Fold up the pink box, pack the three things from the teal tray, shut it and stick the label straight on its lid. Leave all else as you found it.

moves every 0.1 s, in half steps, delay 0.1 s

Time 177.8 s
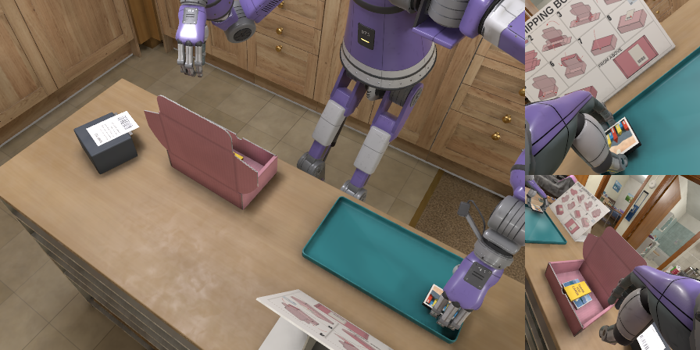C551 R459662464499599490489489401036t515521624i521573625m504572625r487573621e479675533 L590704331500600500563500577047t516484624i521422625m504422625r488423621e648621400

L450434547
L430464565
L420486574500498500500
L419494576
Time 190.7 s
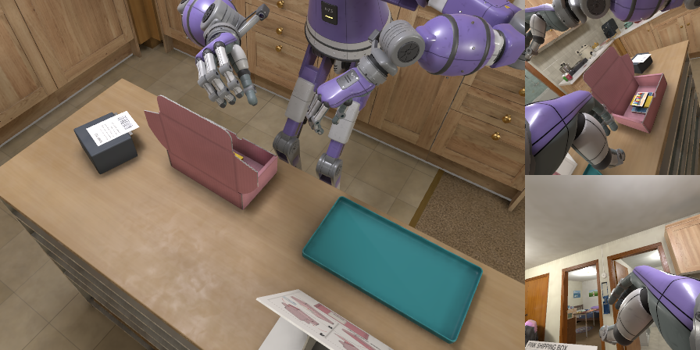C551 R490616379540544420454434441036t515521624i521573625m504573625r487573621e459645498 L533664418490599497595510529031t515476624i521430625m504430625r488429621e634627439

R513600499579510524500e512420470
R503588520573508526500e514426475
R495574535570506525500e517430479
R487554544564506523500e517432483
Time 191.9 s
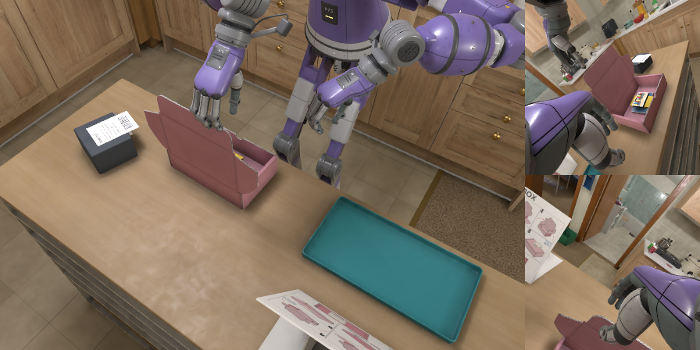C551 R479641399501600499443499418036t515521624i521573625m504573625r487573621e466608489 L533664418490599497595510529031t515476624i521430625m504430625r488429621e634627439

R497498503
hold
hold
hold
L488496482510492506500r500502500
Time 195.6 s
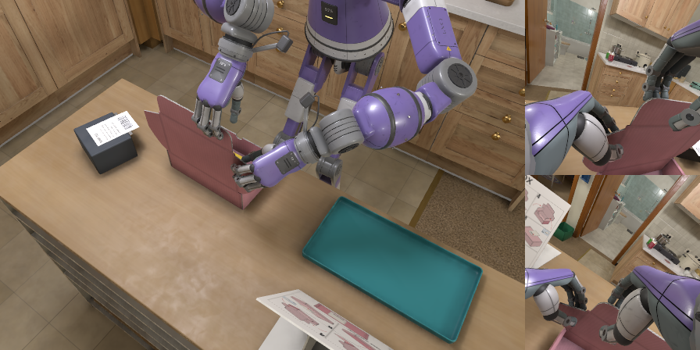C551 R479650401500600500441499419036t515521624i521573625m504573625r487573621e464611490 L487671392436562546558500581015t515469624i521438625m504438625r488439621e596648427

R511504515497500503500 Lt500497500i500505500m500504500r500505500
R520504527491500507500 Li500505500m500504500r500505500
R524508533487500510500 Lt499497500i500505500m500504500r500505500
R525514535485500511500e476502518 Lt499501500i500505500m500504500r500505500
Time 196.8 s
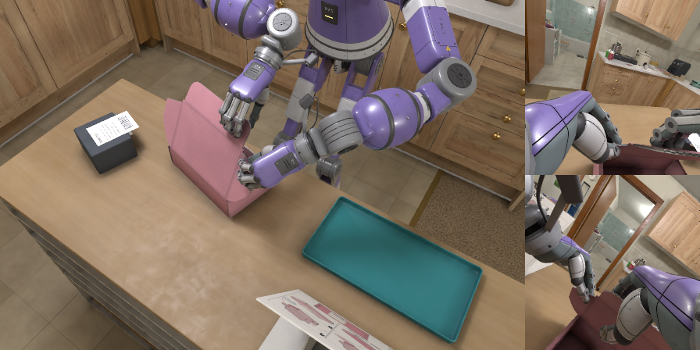C551 R488664412477592469446461425040t515521624i521578626m504576626r487573622e455619496 L487672392437562546559499581000t509467624i520459620m505451622r486444624e596648428

R493560491487498510500i500489499m500494499e506530496 Lr503513494
R492556488490498509500i500487498m500493499 Lt513459480i500505497
R492548486493500508500i500486498m500492499
R492538486493500506500i500485498m500492499 Lt514459480r502513494
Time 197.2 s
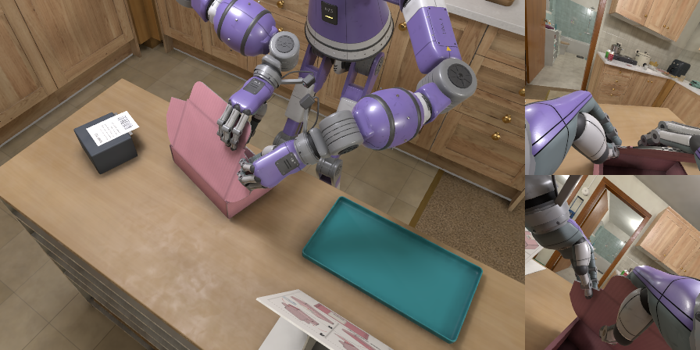C551 R485672410470586458449449431040t515521624i521578626m504575626r487574621e456625495 L487672392437562546559500581000t508468624i520461620m504451623r487443624e596649428

R499528491i500485498m500493499
R503522499504498500500 Lt511469489i500504498m500505498r501509496
R515504517516498491500i499487497 Lt504489497i500502499m500502499r500504499
R529482535526498482500t500502500i499492499m500496499r500498500 Lt500501500i500499500m500499500r500500501
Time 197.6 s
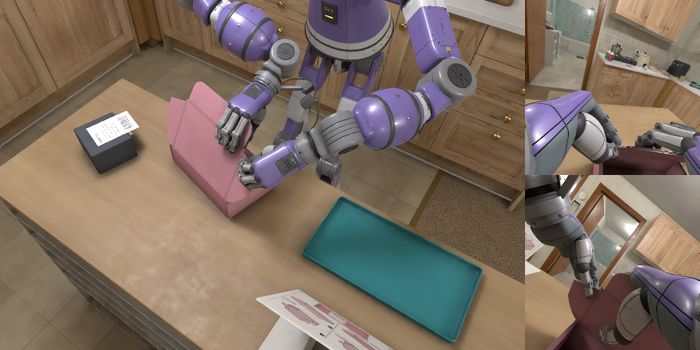C551 R484673409468584457450446432037t515521624i521575626m504572626r487574621e457627495 L487672392436562546558500581000t507468624i520461620m504451623r487442624e596649428

R536450550528498477500t500503500i500494499m500497499r500493500e483456511 Lt501499499r500499500
R533426560526498476500t501515497i500488498m500494498e478444517 Lt502496499i500496501m500496501r500498499
R491420552516496474500t503527492i500481496m500493498e456454543 Lt502495499i500496500m500497500r500497499
R445424543505496472500t503530488i499478494m501492497e431470574 Lt504497499i499490502m500493501r501495499
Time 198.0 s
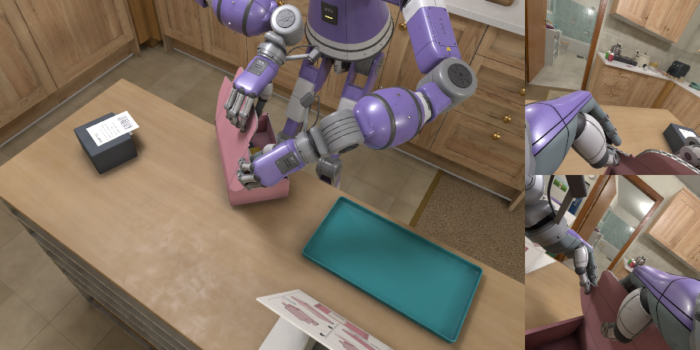C551 R491662419482594472444467424024t515531623i521572625m504568624r487567621e454620497 L487670392436561546558499581008t505477625i520458620m504448623r487439624e596648427

R406448537497498469500t502515494i500488497m500496499e419492599 Lt507501499i500481504m500487501r501490498
R392468531493496467500t497480505i501505502m500505502r500502500e422506612 L500500500t508503500i501480505m500487502r500491498
R387482527493496467500t497475507e434516616 L508494497499500497500t506502500i501485503m500491501r500496499
R385492526493496467500t497474506i500507502e448522613 L516492491497500497500t503499500i501492501m500496501
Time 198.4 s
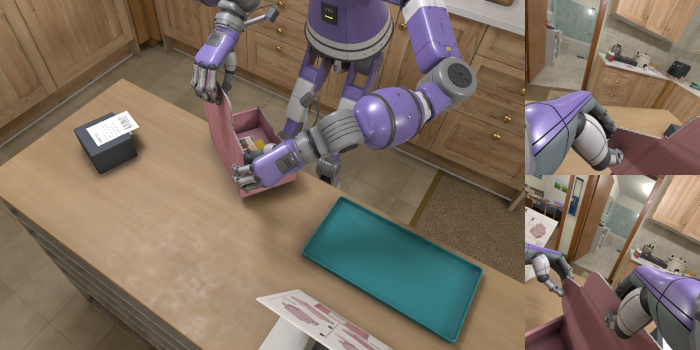C551 R472653427505595470440479423015t516535622i521565625m504565624r487568621e438617516 L487671391436562546558499581025t514476624i520438625m504435625r488430622e596648427

R383494525493496469500t498489502i500502501m500501501e461518605 L524482483495500496500r500502500
R383502525493496467500t499498500i500499500e472518594 L527482480496500494500t500498500i501498500m500499500
R383506525491496467500t499503499e481520583 L529478479495500492500
R385516524488494465500t499504499e488524570 L530476477495500492500
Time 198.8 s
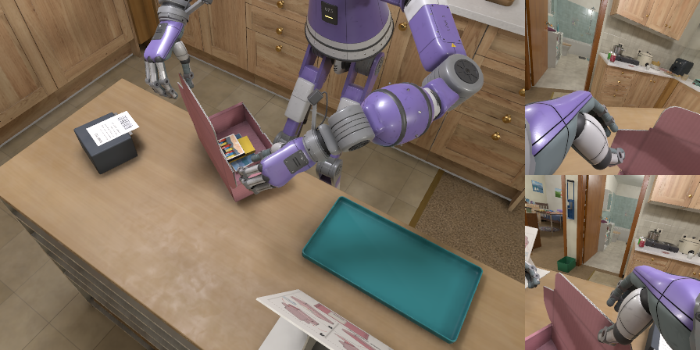C551 R449652432528590466438489422035t515518626i521568626m504568625r487569621e430621538 L492667388438565544558499581027t515475624i521433625m504432625r488431622e598645427

R392532525488494463500t499505499 L529476479494500493500
R403540523488494465500t500505499 L526480482496500494500
R424540518489494472500t500505500 L524484483496500494500
R448530512490496481500t501503500 L518488488
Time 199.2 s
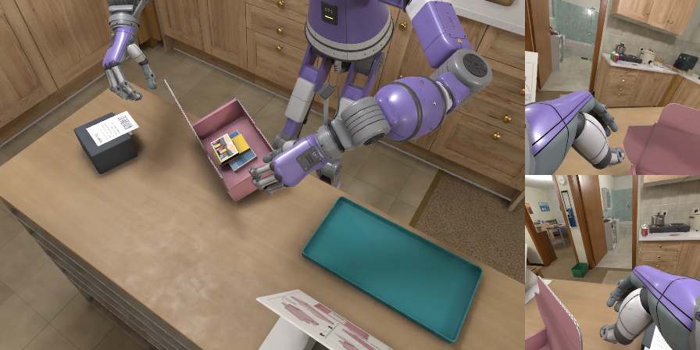C551 R428658436550577461440498420029t514523624i521568626m504568625r487569621e428627549 L498663384442570542558500582027t515474624i521432625m504432625r488431622e601642426

R476514506495498490500 L513490490497502497500
R493506502 L509494493
hold
L503500499
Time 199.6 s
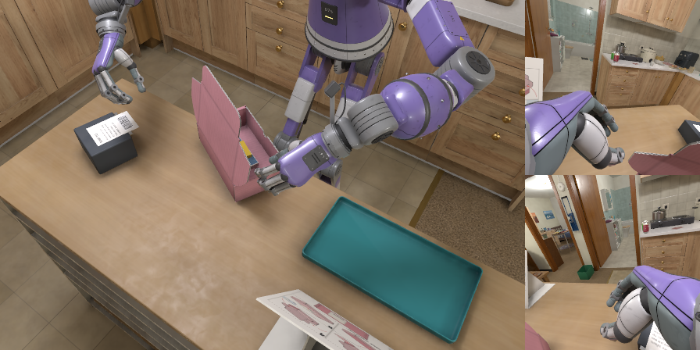C551 R423661438556572459441500419027t515525625i521568626m504568625r487569621e428631550 L501661382444572541559500581027t515474624i521432625m504432625r488431622e601640426

L500500500
hold
R502500505499498502500t500498500i500502500m500502500r500502500
R512500530500494506500t500493500i500508500m500508500r500508500
R519500561500488511500t500491500i500510500m500510500r500509500
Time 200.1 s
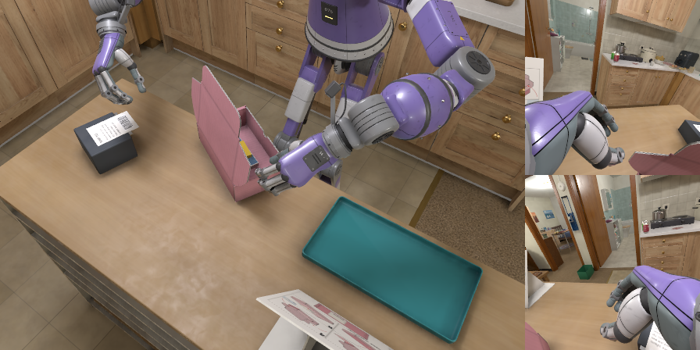C551 R423661438556572459442499419028t515525625i521568626m504568625r487569621e428631550 L501661382444572541559500581027t515474624i521432625m504432625r488431622e602640426

R525498585505482510500m500507500
R529498597507476509500e504480579
R534500601509470510500
R540502597509468510500t500499500m500501500r500501500
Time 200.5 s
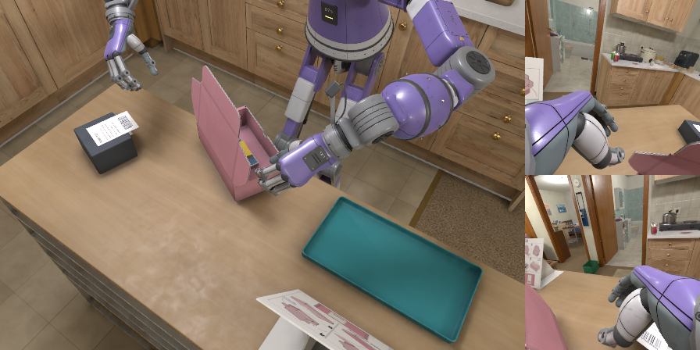C551 R428661454554578468452497412046t515517625i521578626m504578626r487578621e428629564 L501661382444572541559500581027t515474624i521432625m504432625r488431622e601640426

R551508590506466511500t500493500i500506500m500506500r500506500
R564512578506464511500t500489500i500510500m500510500r500511500
R580516565506462513500
R590520550506462513500
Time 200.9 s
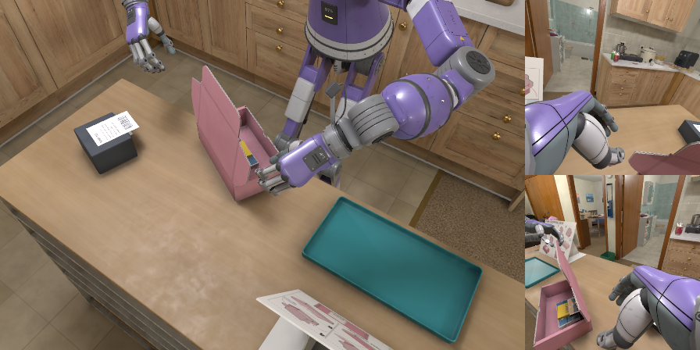C551 R439662474553583484474498404058t515510625i521583626m504583626r487584621e431626578 L501661382444572541559500581027t515474624i521432625m504432625r488431622e601640426

R597526538504462512500
R604528530503462510500
R606528526503462510500
R603528523501462509500
